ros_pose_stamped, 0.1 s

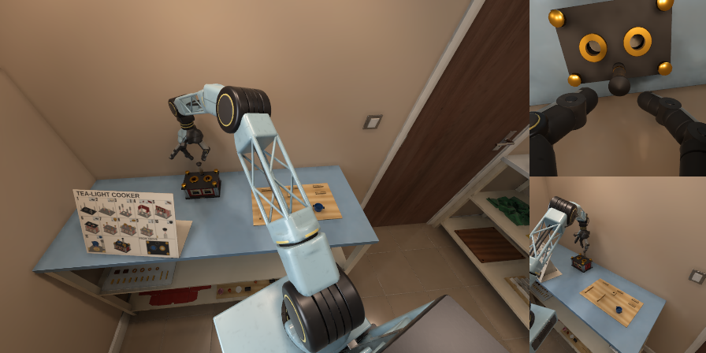R 907 100 1095, -2 0 -100, 55 83 -1, 43, tips 0 -34 176, 30 123 158, 0 32 178, -30 124 157. Base. Camera 13 166 1759, 63 -33 -70, -46 -89 0
pose: {position: {x: 0.9067, y: 0.1004, z: 1.0949}, orientation: {x: -0.289, y: -0.957, z: 0.001, w: 0.009}}
gripper: {position: 0.0427}
thumb: {thumb_x: 0.0000, thumb_y: -0.0339, thumb_z: 0.1761}
index: {index_x: 0.0303, index_y: 0.1234, index_z: 0.1582}
middle: {middle_x: 0.0000, middle_y: 0.0321, middle_z: 0.1784}
ring: {ring_x: -0.0303, ring_y: 0.1243, ring_z: 0.1574}
base: {forward: 0.0000, left: 0.0000, turn_left: 0.000}

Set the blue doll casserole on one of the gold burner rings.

pose: {position: {x: 0.8881, y: 0.0799, z: 1.1037}, orientation: {x: -0.302, y: -0.953, z: 0.001, w: 0.009}}
gripper: {position: 0.0529}
thumb: {thumb_x: 0.0000, thumb_y: -0.0395, thumb_z: 0.1761}
index: {index_x: 0.0303, index_y: 0.1245, index_z: 0.1569}
middle: {middle_x: 0.0000, middle_y: 0.0368, middle_z: 0.1783}
ring: {ring_x: -0.0303, ring_y: 0.1244, ring_z: 0.1578}
base: {forward: 0.0001, left: 0.0000, turn_left: 0.000}
